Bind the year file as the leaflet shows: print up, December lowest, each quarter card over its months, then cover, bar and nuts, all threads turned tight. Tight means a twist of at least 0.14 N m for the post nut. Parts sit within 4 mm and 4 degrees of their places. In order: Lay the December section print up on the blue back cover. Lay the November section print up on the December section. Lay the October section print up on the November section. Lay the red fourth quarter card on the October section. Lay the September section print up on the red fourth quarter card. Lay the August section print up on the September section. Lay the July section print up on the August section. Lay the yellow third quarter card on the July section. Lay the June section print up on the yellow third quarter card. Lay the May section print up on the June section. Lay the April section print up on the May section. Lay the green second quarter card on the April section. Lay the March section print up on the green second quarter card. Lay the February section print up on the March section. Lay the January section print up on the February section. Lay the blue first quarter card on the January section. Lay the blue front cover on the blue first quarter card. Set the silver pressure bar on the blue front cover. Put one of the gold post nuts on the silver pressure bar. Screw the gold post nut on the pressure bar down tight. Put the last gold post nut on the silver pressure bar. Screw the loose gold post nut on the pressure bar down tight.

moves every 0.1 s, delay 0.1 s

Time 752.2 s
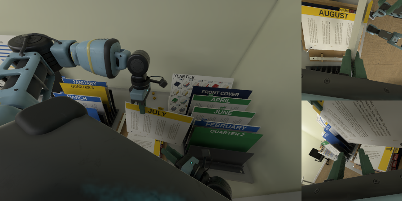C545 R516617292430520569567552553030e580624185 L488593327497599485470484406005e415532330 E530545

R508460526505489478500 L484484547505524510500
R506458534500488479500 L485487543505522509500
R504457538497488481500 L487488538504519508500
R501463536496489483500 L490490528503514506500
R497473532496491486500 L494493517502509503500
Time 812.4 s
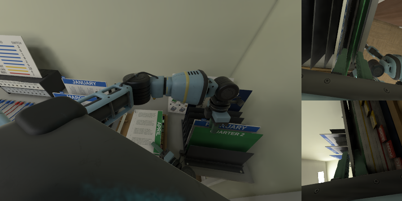C545 R502649309431505572507600500013e552629195 L571617312512598481489483402021e488563321 E530545

L502510498
hold
hold
R501503498 L499499500
R502503492 L499493502
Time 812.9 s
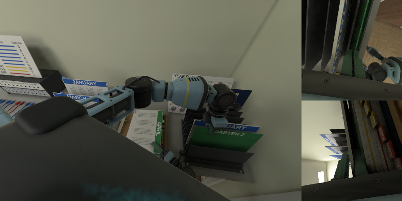C545 R502649309431505572507600500013e552629195 L572621311512598481489483402001e489564320 E530545

R504503484 L498485504
R506503476 L489476506
R507503472500500500504 L475472508
R507500471 L461468511
R506496471499499500514 L450468512e453485524
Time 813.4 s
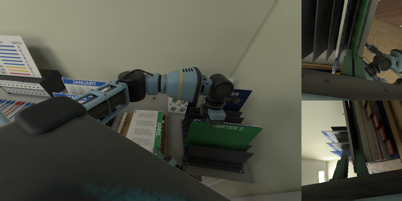C545 R505649298431505573507600500017e554629184 L562608315512598481489483402001e479559327 E530545

R506482477502499499500 L445471513500500500500e447486522
R507471484505499496500 L442475512e444489518
R507470493509497489500 L440483511e442493513
R508475500513496482500 L438490511
R509477504515496480500 L437496510
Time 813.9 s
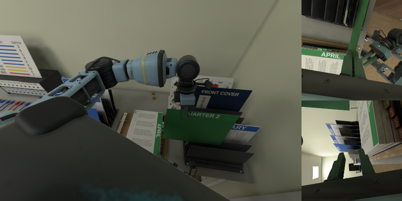C545 R509636292430507571523596514030e564627177 L530596320513597481488483402001e448553336 E530545

R509478504515496479500 L436500509500500501500
R509477504514495479500 L436500509
R509477503514495479500 L437500510501501501500e438495487
R509478504515496479500 L443497515502505503500e450491487
R509478504515496479500 L453494521503511505500e467491490
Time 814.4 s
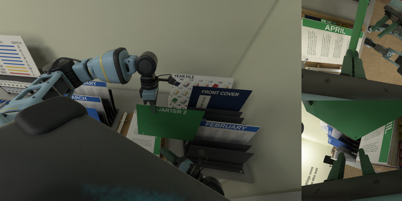C545 R514624294429516568555573541030e575626183 L497595326510598482485483402001e416552331 E530545

R510476506514495479500 L466490529503517508500e489492496
R510472510512494478500 L477485534504522510500e505490502
R509467517509492478500 L482484536505524510500e512489505
R507462523506489478500 L483486536505524511500e511486505
R505455530502488479500 L484485534505522510500e509478503
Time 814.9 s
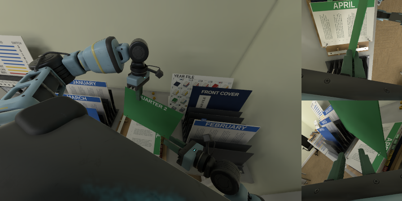C545 R518607301429532563570535562030e585621201 L482588342488599489452484414001e416546332 E530545

R504455533499488480500 L486487529504520508500e506476501
R501462532498489483500 L490492521503514506500e503482500
R496473529498491486500 L494495513502508504500e502489500
R488491523499494492500 L497497506501504502500
R481508517 L499498502501501500500
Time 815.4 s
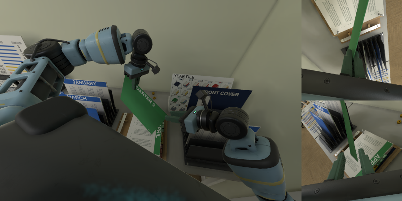C545 R517591317431553549565517574030e590604235 L478584352477597497435482426001e418538332 E530545

R478516515500500500500
R478517515
R481514513
R486511509500501500470
R493506504
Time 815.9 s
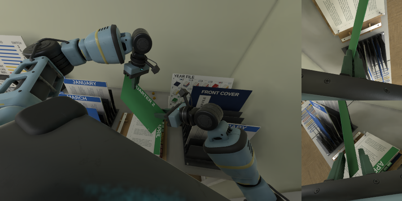C545 R506599324431554549565517574030e581606240 L478584353477597498435483426001e418538332 E530545

R498502501
L501500499
hold
hold
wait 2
L500500499500501500520
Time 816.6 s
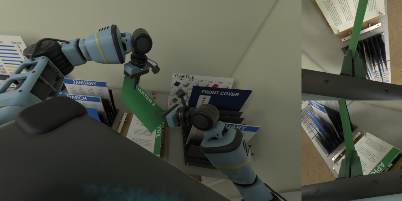C545 R506599324431554549566517574002e581606240 L478584353477597498435483426001e418538332 E530545

hold
hold
hold
R500502500 L501496501
R500507499 L503488501e503487500
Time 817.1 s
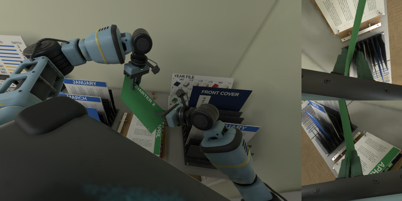C545 R506600324431554549566517573002e581606240 L478583352477597498435483426021e418538332 E530545

R499512497 L505479500e506477499
R499514496500500501500 L507471500e508472498
R499514496499501503500 L504477498501497501500e505474496
R499514496496503507500 L498498494503491501500e500486497
R498512494493506513500 L494514492505487501500
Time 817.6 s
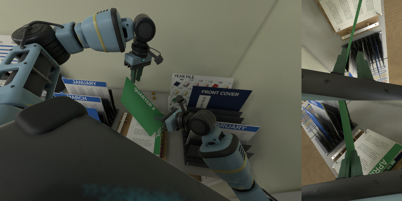C545 R505606323430551549566522572002e580610235 L480574352476597499439484422021e420526331 E530545

R497514492490508519500 L490525491505485501500
R497512492489509522500 L489526490506485502500
R498514491488510522500 L490528489506485502500
R498514491487510522500 L491528489505485501500
R498514491487510523500 L491529490505485501500
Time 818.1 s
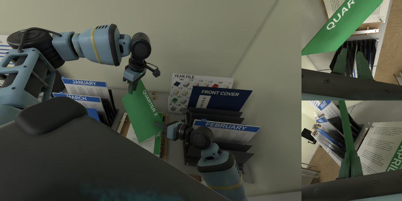C545 R504614318422533553560561551002e573620220 L474588346473596502464491407021e415532330 E530545

R498514492488510523500 L492530491505487501500e495507499
R499514492488510522500 L495531492504489501500
R499514492488510522500 L498531493503492501500
R499515492488510523500 L500533494502494501500
R499515492488510522500 L502533495501495500500
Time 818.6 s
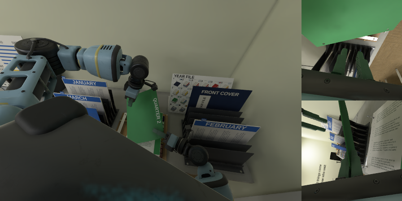C545 R503622314423513562534591523002e562627205 L472606342470595503482498402021e415538331 E530545

R499516492488510522500 L503533496501496500500
R498523492489509520500 L503530496501497500500
R496532493491507517500e481502482 L503525497501498500500
R495533494494505512500e488501489 L502516498501498499500
R496526496497503507500e497501495 L501507499
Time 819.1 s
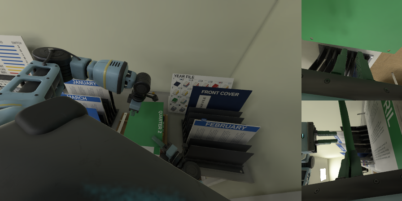C545 R502636310431500572503600502002e551629194 L473620340469595504488500401021e418544332 E530545

R497516497498501503500e502500499 L500501500500500500500
R499508498e502500500
Re501500500
hold
hold
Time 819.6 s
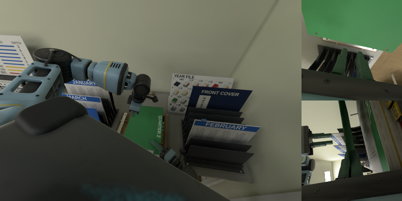C545 R501640309431500573500600500002e552629193 L473620340469595504488500401021e418544332 E530545

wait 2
R499501500
R499502499
R499505499
R500506499
R500507500e500500501
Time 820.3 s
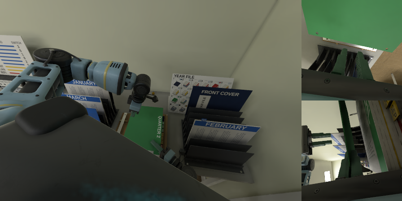C545 R501642309431500573500600500002e551629193 L473620340469595504488500401021e418544332 E530545

R500508500e502500502
R500509500e502500501 L496496502499500499500
R500508500500500498500e501499501 L489491505498500497500
R500509500500500495500e502499501 L479484509497499495500
R500508500500500494500e503500500 L471477513496499494500
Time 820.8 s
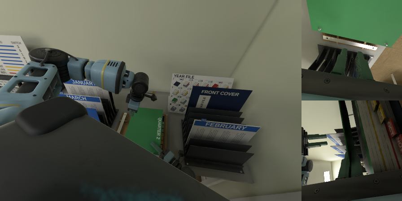C545 R501646309431502573503600500002e552629194 L470618341472596501488498401021e411543329 E530545

R499507499500500495500e503500500 L466474514495500493500
R499503500500500497500e503500500 L464471516494500493500
L463469516494499493500
L463471516494499493500
L463472516495499493500
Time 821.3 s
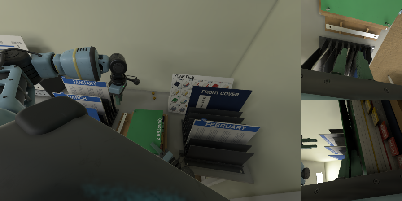C545 R501649309432507573509600499002e553629195 L451602349486599491489489401021e390541317 E530545

L461474516495499493500
L458479514495499495500
L455484512497500496500
L452492510499500498500
L450498508
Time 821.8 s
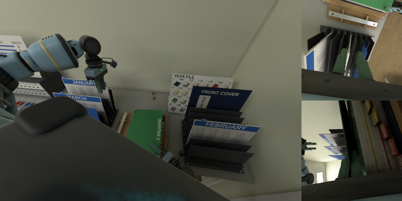C545 R501649309432507573509600499002e553629194 L428591356498599483488483402021e379543306 E530545

L449501507
L450502507
L456506505
L465511503
L479513501
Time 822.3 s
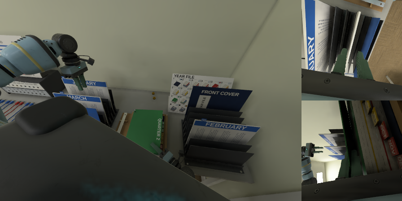C545 R501649309432507573509600499002e554629195 L402593359499599483488483402021e373545298 E530545

L492513499
L499508499
hold
L500500500
hold
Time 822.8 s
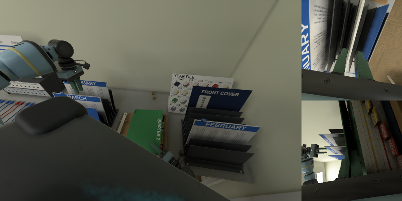C545 R501649309432507573509600499002e553629195 L399597359498599483488483402021e373546297 E530545

L500500500499500500500
hold
R500500500
R500501500
hold
hold
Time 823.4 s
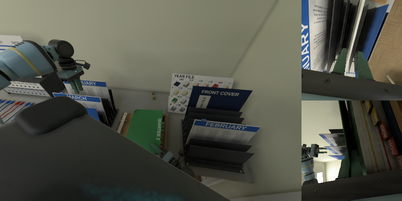C545 R501649309432507573509600499002e553629195 L399597359498598482488482402021e373546297 E530545

hold
R500500500500500499512 L500508499
L500517497
R500500500 L499525496
L499529495
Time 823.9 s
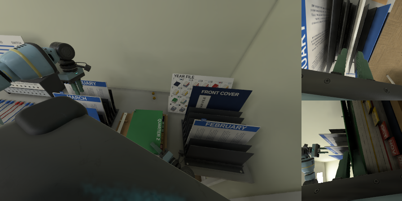C545 R501648309432506573509600499013e554629195 L399602358498598482488482402021e372546297 E530545

R500504500500500500500 L500526496
L500520497500500499479
L500511499
hold
hold
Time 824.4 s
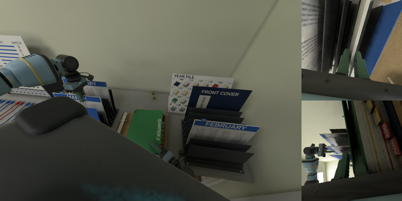C545 R501648309432506573508600500012e553629195 L398612356498598482488482402004e372547296 E530545

R501503498 L500499500
R502503493 L500493501
R504504485 L503485502
R506504476 L515478502501500501500
R507503471499500500504 L529477500
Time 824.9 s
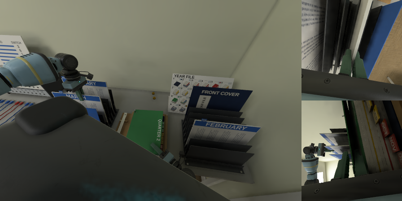C545 R502648305432506573508600500013e555629189 L399608356499598482488482402005e373546296 E530545

R508501470 L544478498
R508497472500500500515 L555480496
R507483479502500500500 L561483495500500499500
R507473487505499499500 L561487494e521489527
R508469500509499493500 L561491493
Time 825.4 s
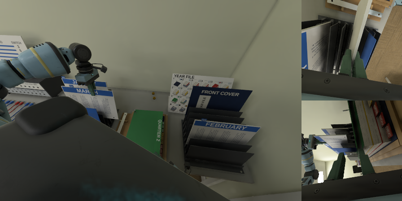C545 R505643292432505573509600502030e559628177 L426598355498598482489482402005e380543307 E530545

R510475509512499486500 L562494492
R511477513514499483500 L563499491
R511478513514499483500 L562500492
R511478513514500483500 L561500491
R510478513514500482500 L560499490500501500500e543491526
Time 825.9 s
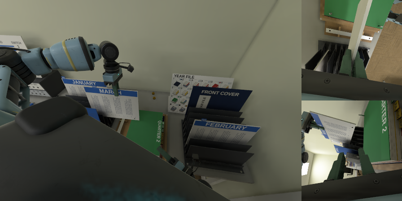C545 R511629297432506573535591525030e567627183 L460596352498599483489483402005e399539323 E530545

R510478513514499482500 L552498488501507502500e543490522
R511477513514498482500 L542496485502513505500e542490518
R510476513512497482500 L531495483503518508500
R509474513511496481500 L523494482504522509500
R508471513509494480500 L520493482505524509500
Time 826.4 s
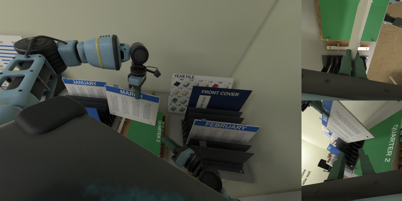C545 R516617305433511573560565546030e575626193 L484595345486598488469484406005e420534332 E530545

R506469513506492479500 L519493483504523509500
R504467512503489479500 L518493484504521509500
R503467511501488478500 L515494487503518508500
R503466510499487478500 L511495491502513506500e521491501
R502467510498487478500 L506497494502507503500
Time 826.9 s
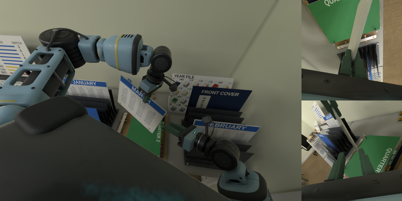C545 R519599311429533562570533563030e589615218 L494592336469595504438483424005e436529334 E530545

R499474510497489481500 L502498497501503501500
R494484510498491486500 L500500499500501501500
R487499513499495492500
R481511515
R478516515
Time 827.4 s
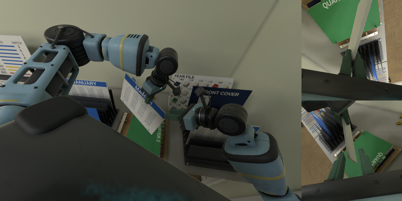C545 R515592318431554549566517573030e589603237 L495591335467594506435482426005e438529334 E530545

R478516514
R482514512
R487511509500500500470
R493506505
L500499500501500501500
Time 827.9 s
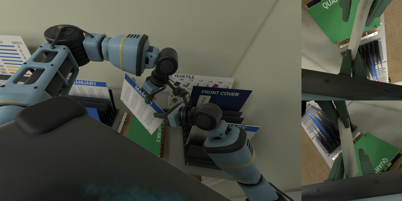C545 R506599324431554549566517574018e583605240 L495591335467594506435482426005e437529334 E530545

hold
hold
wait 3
L500499500500500500500
hold
hold
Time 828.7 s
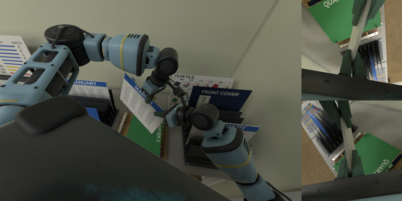C545 R505599324431554549565516574005e582605241 L495591336467594507436483425005e438529335 E530545

hold
L500499500
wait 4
L500500499500500500516
hold
hold
hold
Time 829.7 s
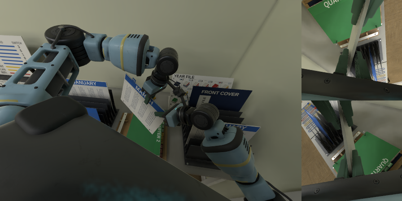C545 R506599324432555549566517573005e583604241 L495591336467594507436483425021e438529334 E530545

R499501500 L501496499500501500500
R499506499 L503489498500502500500
R499511497 L506480497
R499514496500500502500 L509473497e509479495
R499513496499501504500 L504477499500497500500e505476494
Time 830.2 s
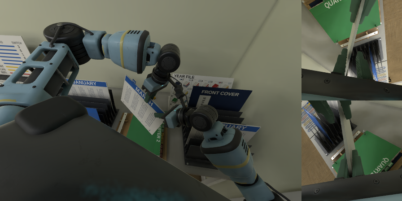C545 R505603324432554549566517573005e582606238 L497585335468594507434483426021e440524333 E530545

R499512495497503508500 L494489502501493500500e494487496
R497512494494506513500 L484503505502490500500
R496511493491508519500 L478510507504488499500
R497514491489509522500 L475516508504487498500
R498514490488510523500 L476517507503487498500
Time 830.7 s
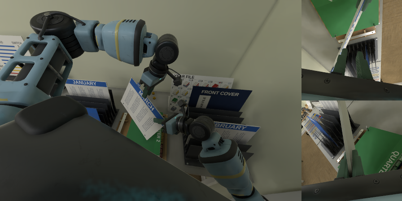C545 R504610321425544550566541563005e578615227 L491583337467594506447487416021e432523332 E530545

R498513491488510523500 L476516507503488499500
R498513491488510523500 L476516508504488499500
R498514491488509523500 L477517508504487499500e478507496
R498514491488509522500 L479519506503488499500e481507496
R499514492488510523500 L482522505503489499500
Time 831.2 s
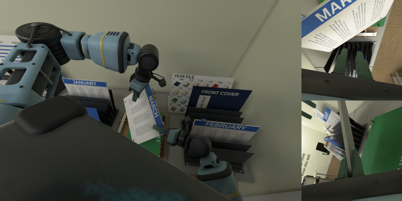C545 R504618316421523557549579537005e569624212 L478593341468595505469494405021e420528331 E530545

R499514492488510523500 L486527503503490499500
R499514492489510523500 L492529501502492499500
R499516492489510522500 L497531498501494499500
R498523492489508520500 L501532497501495499500
R496531492492507517500 L503532496501496499500
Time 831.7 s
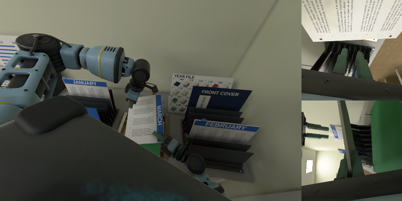C545 R503627312427505568516598509005e557628197 L472609342469595503484498401021e417536332 E530545

R494532493495505512500 L503528496501497499500
R495527495497503507500e491501494 L503523497501498500500
R497515498499501504500e501501500 L502515498501498500500
R500507499
hold
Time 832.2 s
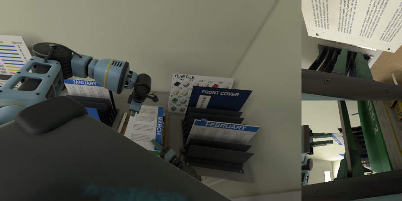C545 R501640309432499573500600500005e552629193 L473621340469595504489500401021e420541333 E530545

hold
hold
hold
R499500501
R498501501501501500500
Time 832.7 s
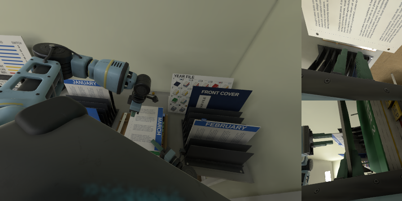C545 R501640309431500573500600500005e552629194 L473620340469595504489500401021e419541333 E530545

R498503501
R499505500e501500501
R500506500e504500503
R500507500e503499502 L501500500
R500507500e500499502 L507498498499500499500
